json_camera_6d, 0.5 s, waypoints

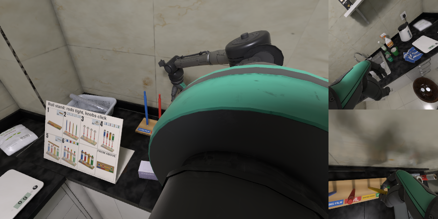R 57 -34 829, -28 85 44, 77 -7 63, 2, tips 11 35 124, 16 58 125, 7 45 62, -10 43 56, -22 42 51. L -480 310 16, 0 79 61, 95 20 -26, 30, tips 15 -24 125, 24 -69 126, 6 -69 126, -10 -41 66, -21 -39 59. Base. Head -63 38. Camera 1507, 0 -78 -62
{"right": {"position": [0.057, -0.034, 0.829], "rotation": [-0.569, -0.514, 0.642, 0.775, -0.072, 0.628], "gripper": 0.002, "thumb": [0.011, 0.035, 0.124], "index": [0.016, 0.058, 0.125], "middle": [0.007, 0.045, 0.062], "ring": [-0.010, 0.043, 0.056], "little": [-0.022, 0.042, 0.051]}, "left": {"position": [-0.480, 0.310, 0.016], "rotation": [0.324, -0.582, 0.746, 0.946, 0.196, -0.258], "gripper": 0.030, "thumb": [0.015, -0.024, 0.125], "index": [0.024, -0.069, 0.126], "middle": [0.006, -0.069, 0.126], "ring": [-0.010, -0.041, 0.066], "little": [-0.021, -0.039, 0.059]}, "base": [0.000, 0.000, 0.000], "head": [-1.101, 0.667]}

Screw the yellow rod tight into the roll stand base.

{"right": {"position": [0.057, -0.035, 0.828], "rotation": [-0.563, -0.512, 0.649, 0.778, -0.062, 0.625], "gripper": 0.000, "thumb": [0.023, 0.063, 0.112], "index": [0.021, 0.033, 0.114], "middle": [0.007, 0.045, 0.062], "ring": [-0.011, 0.043, 0.055], "little": [-0.021, 0.041, 0.051]}, "left": {"position": [-0.480, 0.310, 0.015], "rotation": [0.325, -0.579, 0.747, 0.946, 0.198, -0.258], "gripper": 0.030, "thumb": [0.015, -0.024, 0.125], "index": [0.024, -0.069, 0.126], "middle": [0.006, -0.069, 0.126], "ring": [-0.010, -0.041, 0.067], "little": [-0.022, -0.039, 0.059]}, "base": [0.000, 0.000, 0.000], "head": [-1.100, 0.667]}
